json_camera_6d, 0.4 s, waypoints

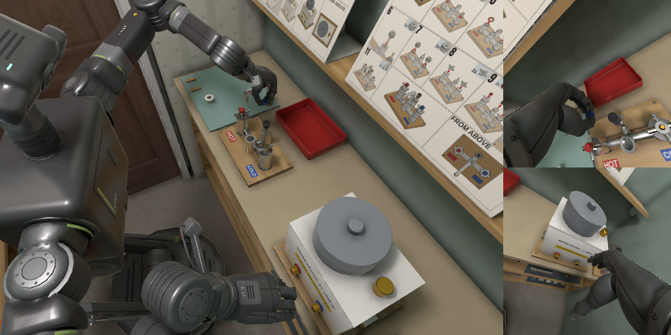R 8 246 556, 2 57 82, 99 -15 8, 96, tips 15 -12 123, 21 106 124, 4 106 125, -13 107 122, -28 104 102. L 39 -210 922, 2 57 82, -82 48 -31, 11, tips 16 -33 124, 24 -58 125, 6 -61 125, -10 -42 56, -22 -41 51. Base. Camera 834, -2 -57 -82
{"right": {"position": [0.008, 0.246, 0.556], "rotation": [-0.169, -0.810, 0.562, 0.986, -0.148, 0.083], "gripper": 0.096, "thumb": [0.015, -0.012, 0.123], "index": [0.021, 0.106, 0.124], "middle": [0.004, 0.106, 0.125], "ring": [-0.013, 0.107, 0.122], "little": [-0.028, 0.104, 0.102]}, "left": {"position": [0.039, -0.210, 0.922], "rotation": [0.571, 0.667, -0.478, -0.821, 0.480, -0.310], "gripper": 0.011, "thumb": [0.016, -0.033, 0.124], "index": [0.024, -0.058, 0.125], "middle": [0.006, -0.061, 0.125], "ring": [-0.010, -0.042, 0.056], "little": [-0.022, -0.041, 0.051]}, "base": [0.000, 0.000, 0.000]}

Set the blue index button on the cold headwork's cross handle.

{"right": {"position": [0.008, 0.247, 0.556], "rotation": [-0.169, -0.810, 0.561, 0.986, -0.148, 0.083], "gripper": 0.096, "thumb": [0.015, -0.012, 0.123], "index": [0.021, 0.106, 0.124], "middle": [0.004, 0.106, 0.125], "ring": [-0.013, 0.107, 0.122], "little": [-0.028, 0.104, 0.102]}, "left": {"position": [0.041, -0.126, 0.877], "rotation": [0.570, 0.667, -0.479, -0.821, 0.478, -0.311], "gripper": 0.000, "thumb": [0.016, -0.043, 0.121], "index": [0.023, -0.053, 0.123], "middle": [0.006, -0.056, 0.123], "ring": [-0.010, -0.042, 0.056], "little": [-0.021, -0.041, 0.051]}, "base": [0.000, 0.000, 0.000]}
